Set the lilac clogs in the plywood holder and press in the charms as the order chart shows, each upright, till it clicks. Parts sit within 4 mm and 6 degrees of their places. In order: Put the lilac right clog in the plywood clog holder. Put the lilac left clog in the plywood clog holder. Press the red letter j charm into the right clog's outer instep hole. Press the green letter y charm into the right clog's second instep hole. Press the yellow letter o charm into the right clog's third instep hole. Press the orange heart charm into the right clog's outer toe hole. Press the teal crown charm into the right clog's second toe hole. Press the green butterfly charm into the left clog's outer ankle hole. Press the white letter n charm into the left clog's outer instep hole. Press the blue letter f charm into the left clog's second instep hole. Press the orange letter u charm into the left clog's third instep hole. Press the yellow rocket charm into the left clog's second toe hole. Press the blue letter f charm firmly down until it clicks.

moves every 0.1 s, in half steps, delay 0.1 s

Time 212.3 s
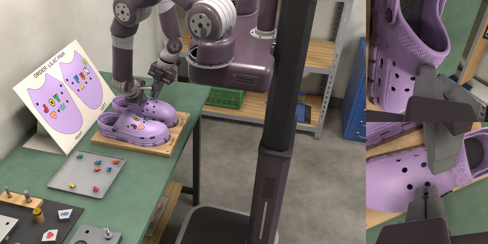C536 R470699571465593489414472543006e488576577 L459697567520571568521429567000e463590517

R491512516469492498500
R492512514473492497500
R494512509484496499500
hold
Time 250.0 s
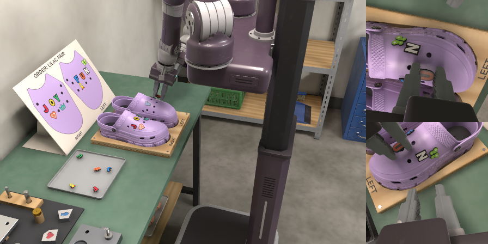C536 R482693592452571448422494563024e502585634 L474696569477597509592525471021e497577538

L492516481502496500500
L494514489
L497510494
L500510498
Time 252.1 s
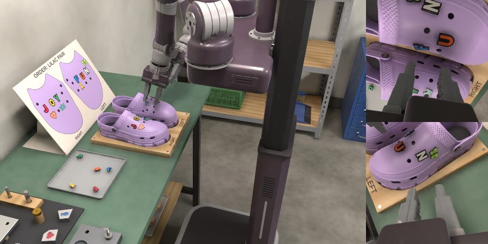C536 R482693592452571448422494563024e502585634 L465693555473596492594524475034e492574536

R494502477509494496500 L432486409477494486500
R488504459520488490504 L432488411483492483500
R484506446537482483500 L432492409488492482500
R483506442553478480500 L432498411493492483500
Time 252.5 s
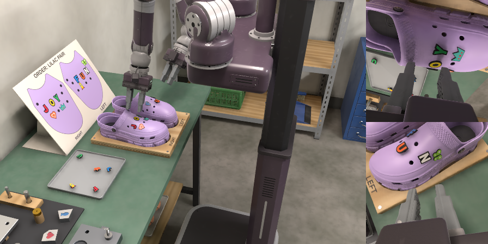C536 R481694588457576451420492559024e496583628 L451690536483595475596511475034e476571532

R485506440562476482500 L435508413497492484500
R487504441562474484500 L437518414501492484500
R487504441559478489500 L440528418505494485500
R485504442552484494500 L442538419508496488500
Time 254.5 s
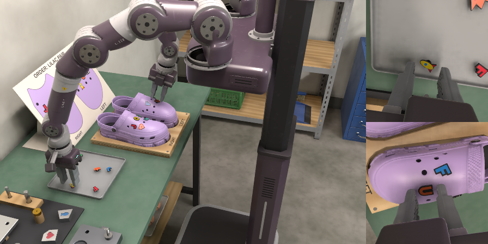C536 R474697565476597508407475528028e478573558 L404717473500600500596500472034e441602477

R504498501 L504496501
R505498503 L505496503
hold
hold
hold
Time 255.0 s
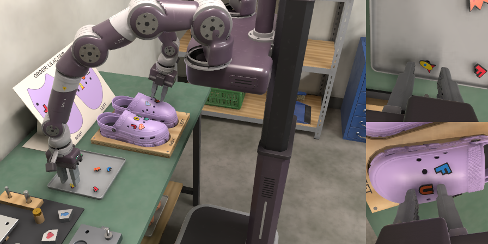C536 R474696565476597508407475528028e478572558 L404717474500600500596500472034e441601477

R500506500500502500480
R500512500500506502500
R500512500
R500506502
R500504502
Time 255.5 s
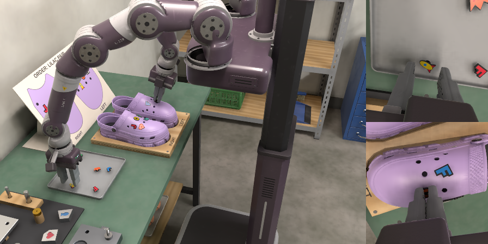C536 R474698565475597509408474530006e478575557 L404717474500600500596500472034e441601477

R500504502
R502504502
R500504502
hold
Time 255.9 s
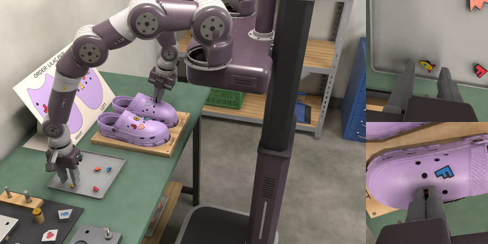C536 R474700565475597509408474530006e478576558 L404717474500600500596500472034e441601477

hold
hold
R502504502500496510500
R503504504498492521500
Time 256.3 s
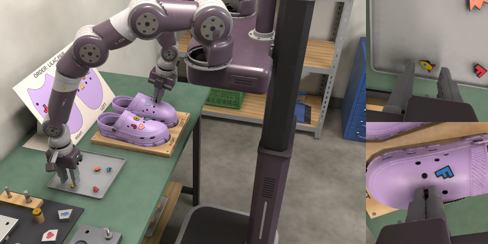C536 R474700565475596509408473530006e478576558 L404717474500600500596500472034e441601477

R505504503497492525500
R504504501495494525500
R502504502494496523500
R501504504496498521500
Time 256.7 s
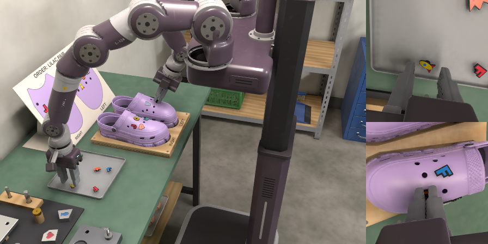C536 R474700565457590505413458526006e479581558 L404717474500600500596500472034e441601477

R495504507496498513500
R491502508497500507500
R488502510499500504500
R486500511499500506500
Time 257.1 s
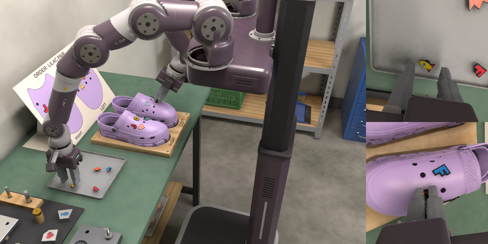C536 R474699566450587502417451526007e479585561 L404717474500600500596500472034e441601477

R486502511497500507500
R488502510497502507500
hold
hold
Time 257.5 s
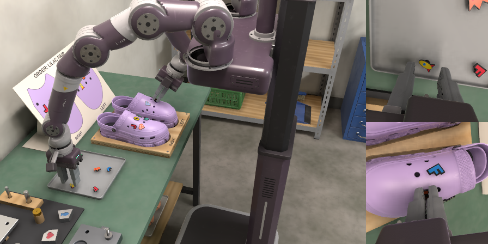C536 R473699567447585500418449528007e479586564 L404717474500600500596500472034e441601477

R493504505496498501500
R491502506494496499500
R488502510490494500500
R486502513484496503500
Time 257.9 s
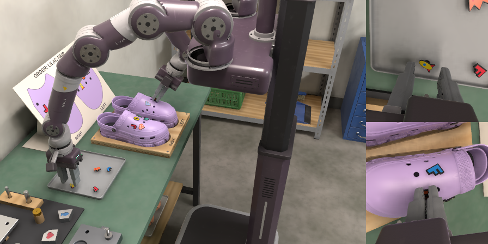C536 R472699567448585496417451528006e479585567 L404717474500600500596500472034e441601477

R485502515478496504500
R485502515476494503500
R484502511478492500500
R485502507483494497500
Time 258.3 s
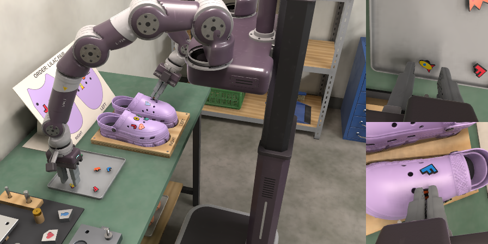C536 R470698569448583480416455531006e479585583 L404717474500600500596500472034e441601477

R486502499497496493500
R486502492508496490500
R488502492
hold
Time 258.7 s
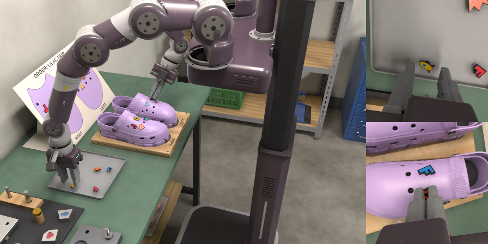C536 R469698568454586476412462529006e479582587 L404717474500600500596500472034e441601477

hold
hold
R496506501496504503500
R494510503491506504500
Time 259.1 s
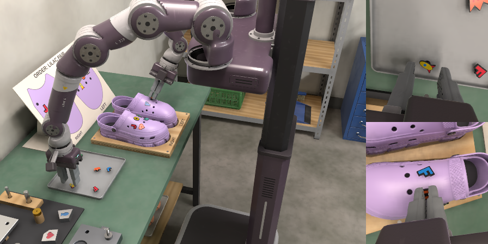C536 R469698568454586476413461529006e478582585 L404717474500600500596500472034e441601477

R493514505487504507500
R491516506488500510500
R493516505
hold
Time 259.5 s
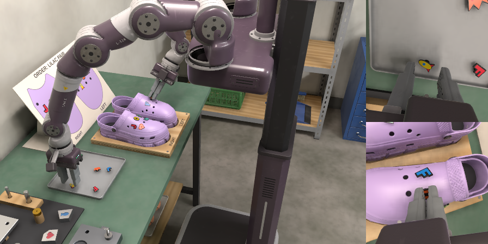C536 R468698568449580469415459534006e480585591 L405717474500600500596500472034e441601477

R493516503502502500500
hold
R493514503
R493514503504500497500
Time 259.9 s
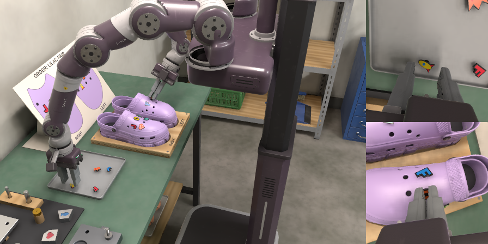C536 R468698568448580469416459534006e480586593 L405717474500600500596500472034e441602477

R491516504500498488500
R491516504498496478500
R491516504497494472500
R491516504497496476500
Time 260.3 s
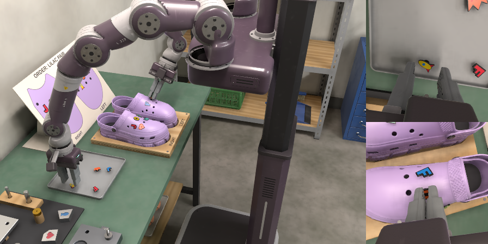C536 R468698568458584465411469532006e479584593 L405717474500600500596500472034e441602477

R493516503504502497500
R493514503508508519500
R491514504510510531500
R491514504511510528500
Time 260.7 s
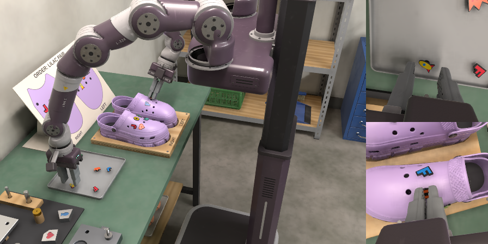C536 R468699569456583466412467533007e479583594 L404717474500600500596500472034e441602477

R491514504510506519500
hold
hold
hold
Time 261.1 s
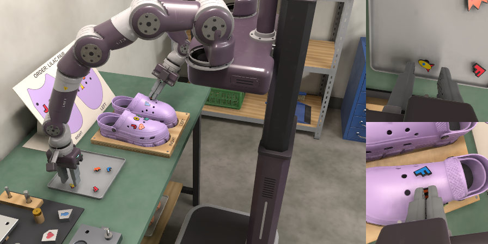C536 R468699569446579470417456534006e480588592 L405717474500600500596500472034e441601477

R488516502497498486500
R488516502495494474500
R488516502498494470500
R488516502503496475500
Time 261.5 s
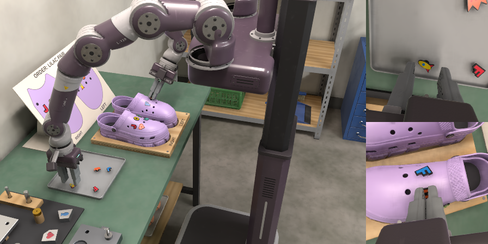C536 R468699569457584466411467533006e480585593 L405717474500600500596500472034e441601477

R488514500511504492500
R488514500518510511500
R488514500521512516500
R488514500524510510500
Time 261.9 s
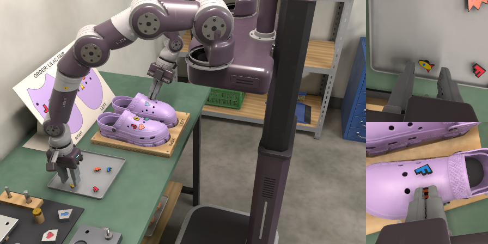C536 R468699569459587475411468533006e478581588 L405717474500600500596500472034e441602477

R488514500524508496500
R489514498523508483500
R489512498525510481500
R491510498528510487500
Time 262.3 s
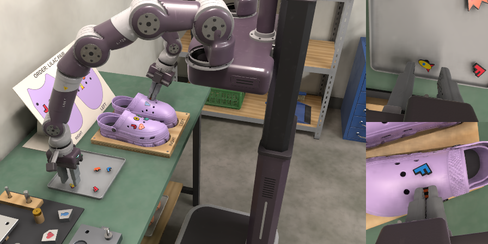C536 R468699569463593493411467532006e478579576 L404717474500600500596500472034e441601477

R491510498519508494500
hold
hold
hold
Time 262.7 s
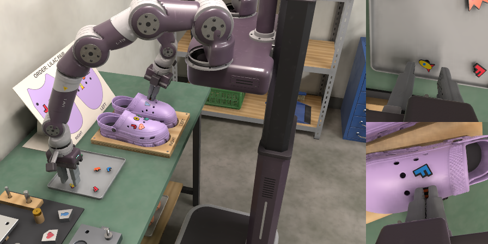C536 R468699568467594505411467533006e478576565 L404717474500600500596500472034e441601477

R498500500 L500512502
R506488501498500502500 L500524502
R516472511489504504500 L502526500
R529464525477510508518 L504516499500500502500
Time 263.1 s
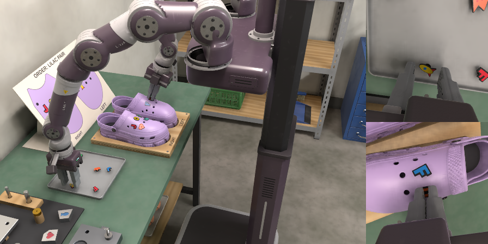C536 R468697568466594504412467533006e478576565 L404721474501600500596499472034e441604477

R536470540458524516500 L504508501
R535480544445534523500 L505506503
R522490528458526516500
R510496510481510508500
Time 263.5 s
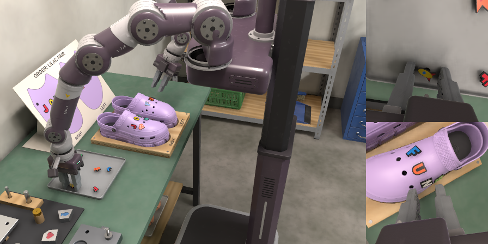C536 R474692576455588484423471557024e481574587 L404723474500600500596500472034e442607477

L502500498
hold
hold
hold
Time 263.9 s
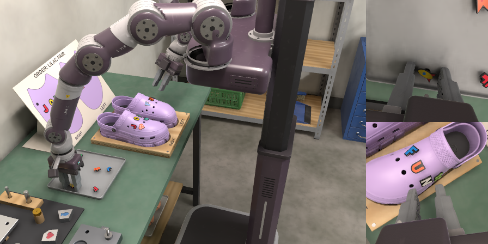C536 R474692576454587481424472559024e483576594 L404723474500600500596500472034e442607477

hold
hold
hold
R512498518474518511500 L502498500500500500467
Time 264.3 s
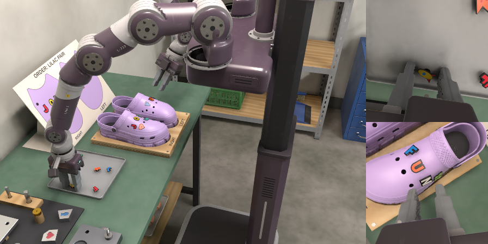C536 R474692576454587481424472559024e483576594 L404723474500600500596500472034e442607477

R523496536447534520500 L502496502
R531496555438524518500 L512482518498502502500
R534498563447500512500 L525466534499506504500
R533504557472474503500 L537452546500512508500
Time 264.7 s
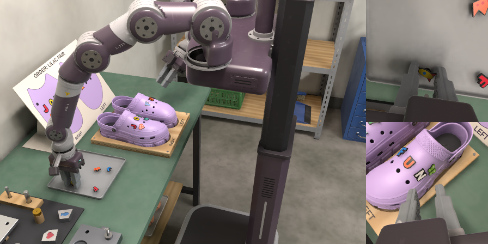C536 R478691584442572463437489576024e494584617 L405721476499600500596501471024e441606478

R529508543497460494500 L545448555500516510500
R515506524505470493500 L548448562500520512500
R504502509504486497500 L551450568503522514500
L557450573504522522500
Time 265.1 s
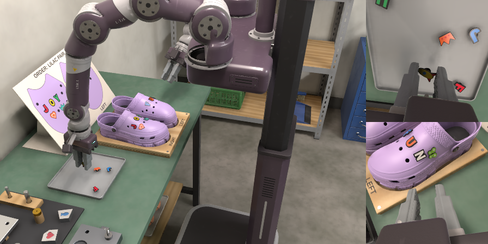C536 R482693592452570448422494563024e504584631 L414711488490600500591509460024e442590486

L559450576504522532500
L560450578499516539500
L557452575493510540500
L554454571487508539500
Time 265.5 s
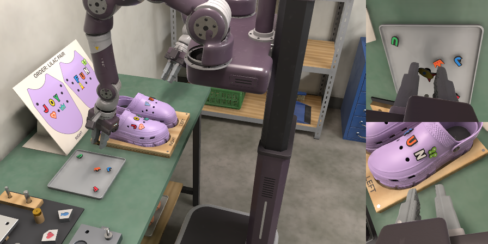C536 R482693592453571447422494562024e504584632 L426700504468595502581529449024e448578499

L552456570483508542500e568498632
L552462572482510546500e587516638
L555466573483514548500e612532640
L559476574486510545500
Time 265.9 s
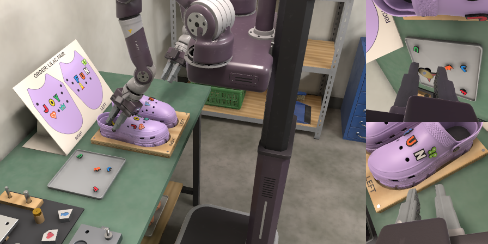C536 R482693592453571447422494562024e504584632 L437692520441581495566545440024e462577525

L558480579493502540500
L560492578503486524500
R501498496 L560500580514470508500
L563506584529454490500
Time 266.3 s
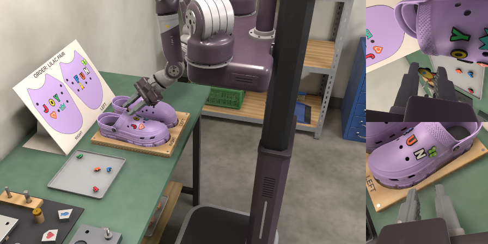C536 R482693592453571447422494562024e504584631 L451689539425565488559558444024e493583550

L565510585539444480500
L563512584545440471500
L560516578550444464500
L554524569548458454500
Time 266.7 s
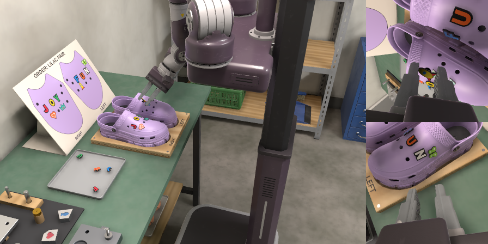C536 R482693592453571447422494562024e504584631 L462691554441579484580557485024e499579554

L548528560546474451500
L541520553540486454500
L533510545534494463500
L519502525520498478500
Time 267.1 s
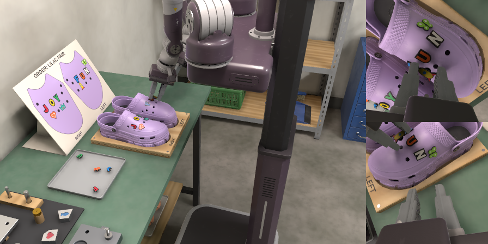C536 R482693592453571447422494562024e504584631 L472696567469595502594530513024e495574551

L508500509508500490500
hold
hold
hold
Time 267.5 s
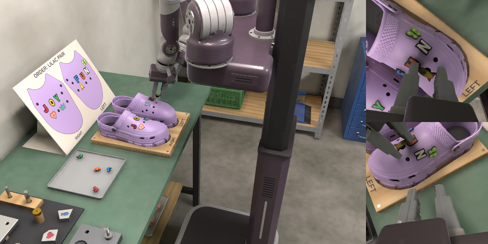C536 R482693592453571447422494562024e504584631 L473696570476597508596523515024e493574548

hold
R499498496 L499498494
R499498494 L499498492
hold
hold
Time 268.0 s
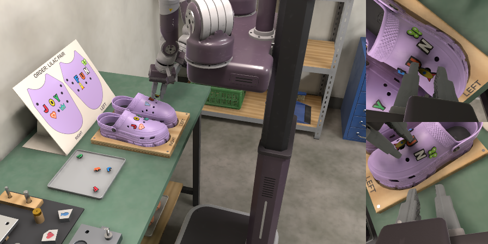C536 R482693592453571447422494562024e503584631 L473696569476597508596523515024e493574548

hold
L501510484
L503520473500502500500
L502520477
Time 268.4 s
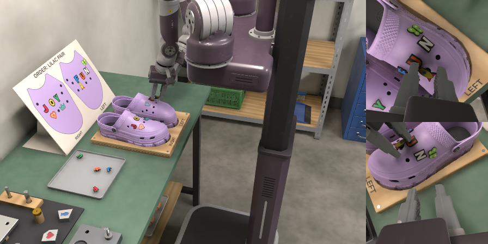C536 R482693592453571447422494562024e503584631 L473697567476597507596523515024e493574547

L500512490
L497510496
L498508498
hold
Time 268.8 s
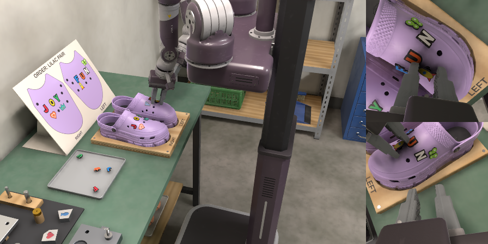C536 R482693592453571447422494562024e503584631 L473700565475597508596523514024e493578545

L500506498
hold
hold
L500504498
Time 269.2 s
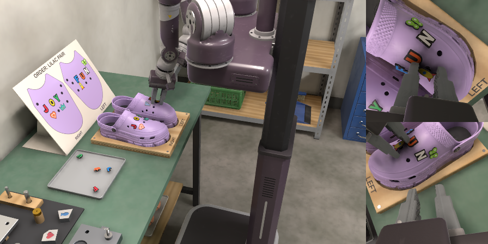C536 R482693592453571447422494562024e503584631 L473700565475596508596524514024e493578545

L500500498500500500510
L500500498500500500507
hold
hold
